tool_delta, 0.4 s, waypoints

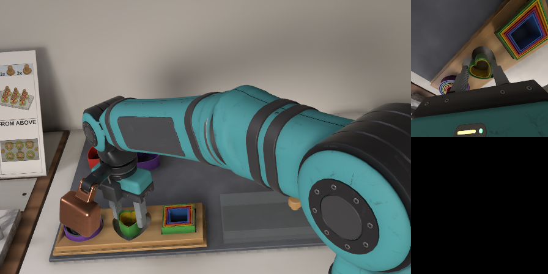R -193 687 727, 0 100 0, 88 0 -48, 49. Camera 734, -3 57 82, 100 6 0

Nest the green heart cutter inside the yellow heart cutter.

R500500503500500500491
